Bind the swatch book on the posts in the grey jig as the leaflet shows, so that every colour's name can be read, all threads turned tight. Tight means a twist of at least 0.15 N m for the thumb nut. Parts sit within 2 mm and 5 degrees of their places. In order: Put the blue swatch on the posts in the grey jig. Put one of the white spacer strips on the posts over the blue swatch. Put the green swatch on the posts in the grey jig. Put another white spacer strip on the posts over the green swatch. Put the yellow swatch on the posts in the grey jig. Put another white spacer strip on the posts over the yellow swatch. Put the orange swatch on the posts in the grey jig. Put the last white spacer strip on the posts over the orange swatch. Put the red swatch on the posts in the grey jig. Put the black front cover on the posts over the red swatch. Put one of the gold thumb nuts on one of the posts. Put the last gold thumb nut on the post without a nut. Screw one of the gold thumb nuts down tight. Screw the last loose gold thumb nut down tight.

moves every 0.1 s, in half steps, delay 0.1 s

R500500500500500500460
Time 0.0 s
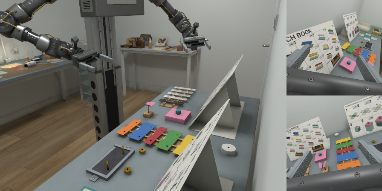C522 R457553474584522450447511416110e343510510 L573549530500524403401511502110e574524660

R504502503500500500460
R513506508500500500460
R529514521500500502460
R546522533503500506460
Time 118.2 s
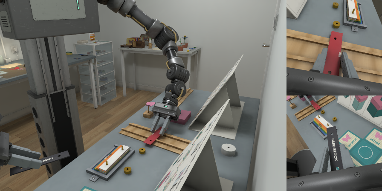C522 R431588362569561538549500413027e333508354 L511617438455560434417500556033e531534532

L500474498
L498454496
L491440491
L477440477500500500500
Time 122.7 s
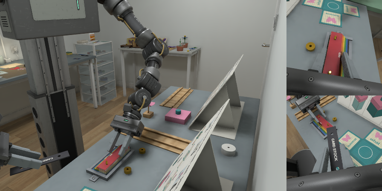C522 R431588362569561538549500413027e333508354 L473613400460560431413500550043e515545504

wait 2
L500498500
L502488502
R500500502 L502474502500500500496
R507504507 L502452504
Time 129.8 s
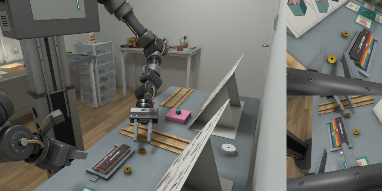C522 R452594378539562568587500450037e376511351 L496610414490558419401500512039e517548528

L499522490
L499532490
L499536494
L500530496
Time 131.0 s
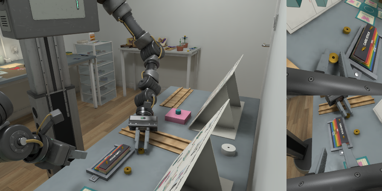C522 R451594378539562568587500450037e376511351 L495618412489556418401499513022e513551524

hold
L506502499
L506488499
L501462496
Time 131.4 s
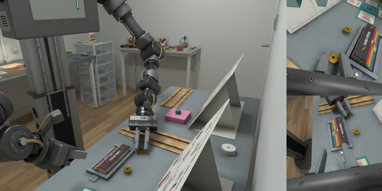C522 R451594378539562568587500450037e376511351 L495618412490557419401500512022e513551524

L493436493500502500500
L484428486500506500500
L473434473500510500500
L456450453500512500500
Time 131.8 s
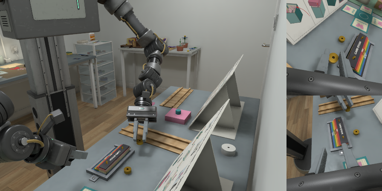C522 R452594378539562568587500450037e376511351 L493605409488557419401500515022e517547525

L440468435500514500500
L428484426500514500500
L428494426500514500500
L436502435500512500500
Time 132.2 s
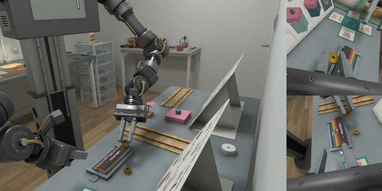C522 R452594378539562568587500450037e376511351 L480599396480558421403500525022e516546512

L443506443500510500500
L459518459500508500500
L472524471
L486524486
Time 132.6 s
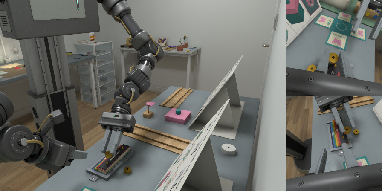C522 R452594378539562568587500450037e376511351 L469602385474558422405500531022e509547498

L491518495
L498510500
hold
hold
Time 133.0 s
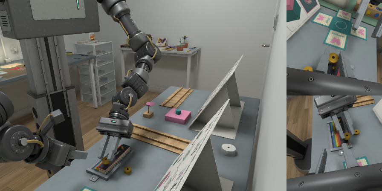C522 R452594378539562568587500450037e376511351 L468605383474557422405500531022e505548495

hold
L500500502
L499500506
L497500510
L497502510
L499502510
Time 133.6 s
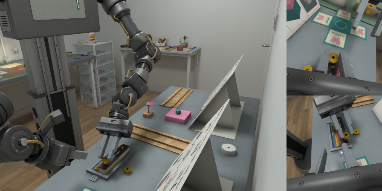C522 R452594378539562568587500450037e376511351 L467605384474557422405500531022e506549496

L499502508
L497502508
L497502508
L497502508
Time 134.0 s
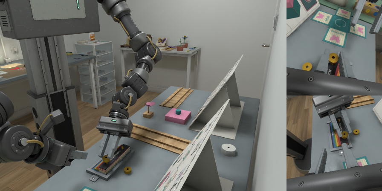C522 R452594378539562568587500450037e376511351 L467606386474557422405500531022e506549498

L499504508
L500506504
L500506502
L500504500
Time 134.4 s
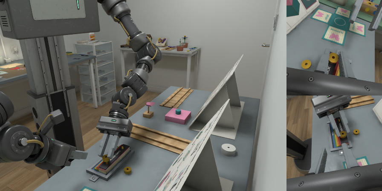C522 R452594378539562568587500450037e376511351 L467606388474557422405500531022e506550499

L500504500
L500504500
L500504500
L500504500
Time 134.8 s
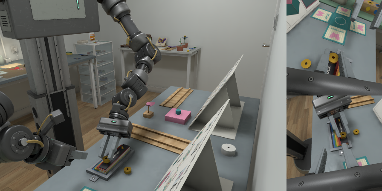C522 R452594378539562568587500450037e376511351 L467608388474557422405500531022e506550499

hold
hold
L498500500
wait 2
L500500500500500500516
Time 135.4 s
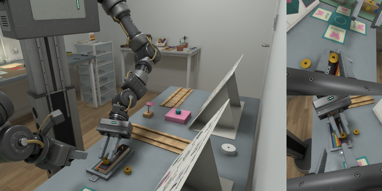C522 R452594378539562568587500450037e376511351 L467608388474557422405500531022e505550499

hold
hold
hold
hold
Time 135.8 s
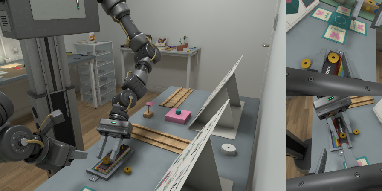C522 R452594378539562568587500450037e376511351 L467608388474558422405500531038e505550499

hold
L500498502
L500488502
L500472502
L499446504
R500500502 L498426512
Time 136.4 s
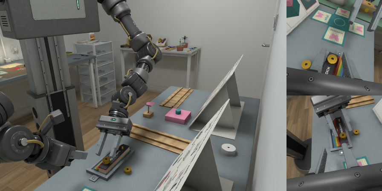C522 R452594378539562568587500450037e376511351 L467604388474558422405500531038e507549499

R509504505500506500500 L493418527
R519508510500512500500 L489424544
R524512513500522500500 L481442571
R528512513500532498500 L475462594
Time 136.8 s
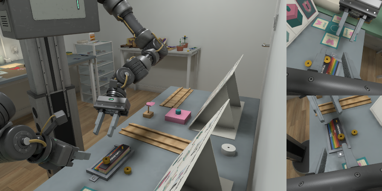C522 R454596379543562566583500445037e375512352 L465588395475558422405500531038e514546504

R528510511500536498500 L471482606
R527508509500538498500 L471494606
R529512508502538498500 L469502611
R529512508502538498500 L471504610
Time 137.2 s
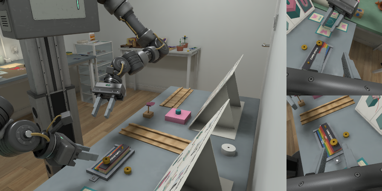C522 R460598381560561552566500425037e367519354 L460584418475558422405500531038e517547522

R530512510500538498500 L473506604
R527510509500538498500 L475510594
R525510509500538498500 L479518573
R525512507500538498500 L486524548
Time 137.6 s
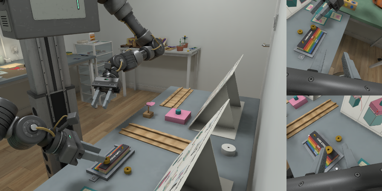C522 R467600383572560534543500410037e362527359 L454586439474558422405500531038e514549543

R527512507500538498500 L493526527
R527512507500536498500 L498524512
R525512507500536498500
R523512509500536498500 L500504500
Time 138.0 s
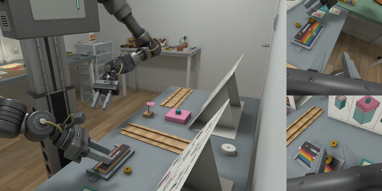C522 R472603384579559513517499401037e360535365 L453591445474558422405500531038e510549551

R523512507500538498500
R523512507500538498500
R523512507500538498500
R523512507500538498500
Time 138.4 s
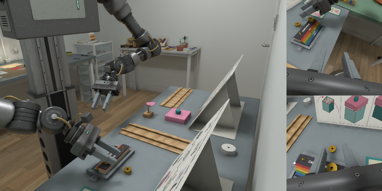C522 R477606386581558490489500401037e362544373 L453591445474557422405500531038e510549551

R523514509500534498500
R526516511500528498500
R521516509500518500500
R513514506
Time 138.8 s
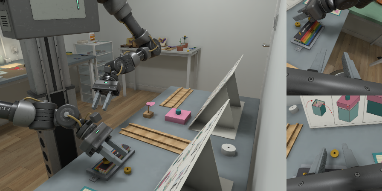C522 R482609388577557473466500406037e368552384 L453591445474557422405500531038e510549551

R504508503
R500504502
hold
hold
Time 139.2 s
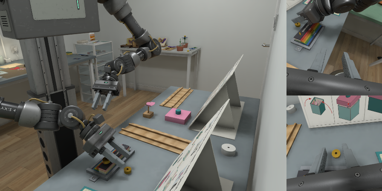C522 R483610388577558472465500406037e370554386 L453591444474558422405500531038e510549551

R506508499
R512520497
R514532496
R510538499
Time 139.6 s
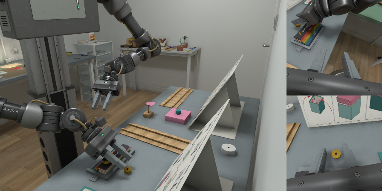C522 R485613388577558472465500406037e372554387 L453591445474557422405500531038e510549551

R504532500
R500520500
R498520500
R500520500500500498480
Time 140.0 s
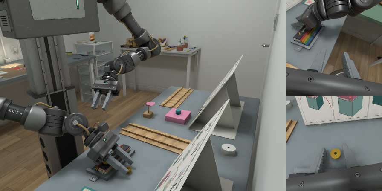C522 R486617387576558471465500406037e375555389 L453591445474557422405500531038e510549551

hold
hold
hold
hold
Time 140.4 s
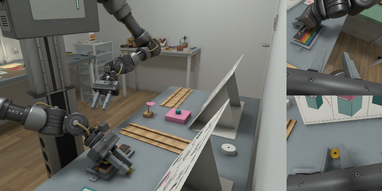C522 R486617387576559471465499406022e375555389 L453591445474557422405500531038e510549551

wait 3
R500506504
R499492504501498496500
R499466508501492496500
R501438510500486498500
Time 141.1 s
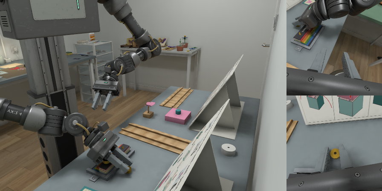C522 R486616388577558473466500406022e374555389 L453591444474558422405500531038e510550551

R500428520500474500500
R498434532500466500500
R494456551500462500500
R494478567500462500500
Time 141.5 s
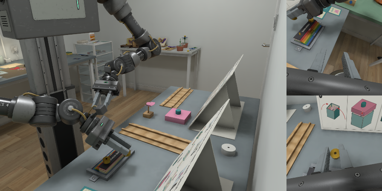C522 R486602393581557488485500401022e370549380 L453591445474557422405500531038e510549551

R492500569500466500500
R493512559502474500500
R495520539502486500500
R498518516500494500500
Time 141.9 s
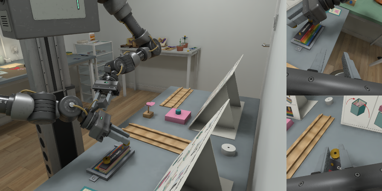C522 R485602407582557506507500400022e370547377 L453591445474557422405500531038e510549551

R500512504
hold
hold
hold
R496500500
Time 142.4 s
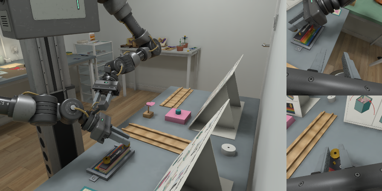C522 R485604408582557507508500400022e371548378 L453591445474557422405500531038e510549551

R494500501
R492502503
R492502503
R492502503
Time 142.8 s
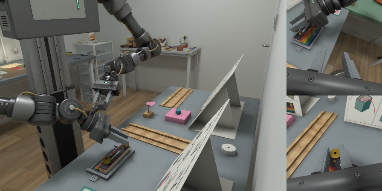C522 R484605408582557507508500400022e370548378 L453591444474557422405500531038e510549551

R492500503
R491502505
R491502505
R493502505
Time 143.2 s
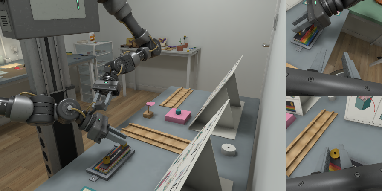C522 R482605409582557507508500400022e369548378 L453591444474557422405500531038e510549551

R495502505
R496504502
R498506500
R498506500
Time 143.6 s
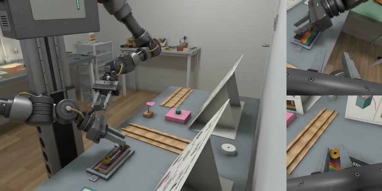C522 R481606410582557507508500400022e368549379 L453591445474557422405500531038e510549551

R500504500
R500504500
R500504500
R500504500
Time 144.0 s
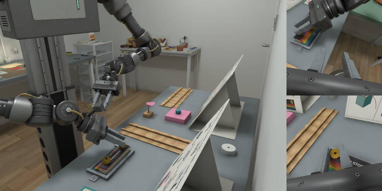C522 R481607410582557507508500400022e367549379 L453591445474557422405500531038e510549551

R500504500
R500504500
hold
hold
R500502500500500500516
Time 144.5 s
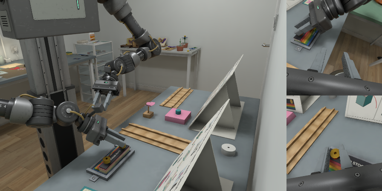C522 R481608410582557507508500400022e368549380 L453591445474557422405500531038e510549551

hold
hold
hold
hold
hold
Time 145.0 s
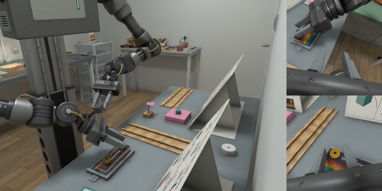C522 R481608410582557507508500400038e368549380 L453591444474558422405500531038e510549551

R500500500499500508500
R500502500499500522500
R500502500498500532500
R498504500497500539500
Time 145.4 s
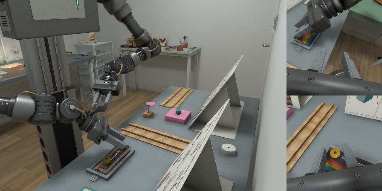C522 R481608410575565506508500400038e370548378 L453591444474558422405500531038e510549551

R498504500497500539500
R498504500497500539500
R498504500497500539500
R496504499495500539500
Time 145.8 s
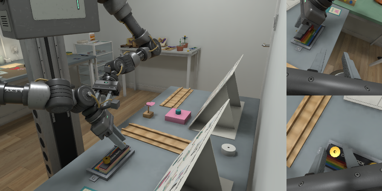C522 R480609410555583505508501400038e383543376 L453591444474558422405500531038e510549551

R496506500495500539500
R494506501497500539500
R494506501497500539500
R496506500497500539500
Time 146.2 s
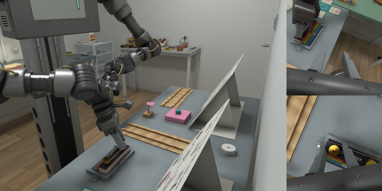C522 R479610409530595502508500400038e400539379 L453591445474558422405500531038e510549551

R498506502497500539500e595460539
R498506502497500539500e598450540
R500504502495478529500e584440528
R500500500496438515500e559432503
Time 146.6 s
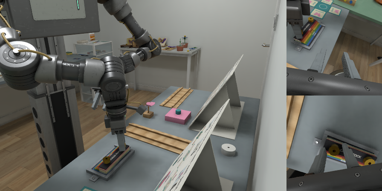C522 R479612410504600501510500401038e420531386 L453591445474558422405500531038e510550551

R498498498499410504500
R498498498500400500500
R498500500500398500500
R500500500500400500500
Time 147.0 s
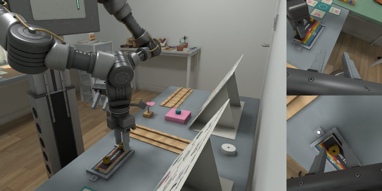C522 R479612410500600500568499427038e428520386 L453591444474558422405500531038e510550551

R500500502502422500500
R500500500502462500500
R500500498500490500500
hold
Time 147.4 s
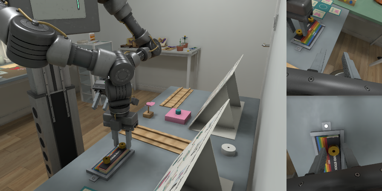C522 R479612410500600500593500464038e430516385 L453591445474557422405500531038e510550551

hold
R500500502
R499500504500500500479
hold
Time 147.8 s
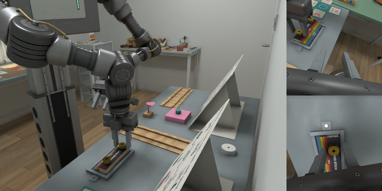C522 R479612410500600500593500464038e430516385 L453591445474557422405500531038e510550551

hold
R500500500
hold
hold
R500500500500546500504
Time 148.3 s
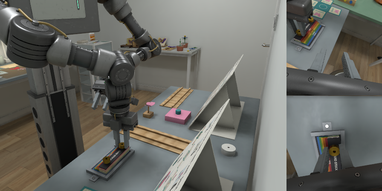C522 R479612410500600500593500464024e430516385 L453591445474557422405500531038e510550551

R500500500500592500500
R500500500500610500500
R500500500500608500500e490518503
R500500500500610500500e496508500
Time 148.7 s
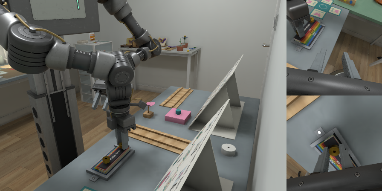C522 R479612410500600500554500416024e428520386 L453591444474558422405500531038e510550551

R498500500500610500500e498502500
R500500500500610500500e498500500
R500500500500610500500e500500500
R500500500500612500500e500500500
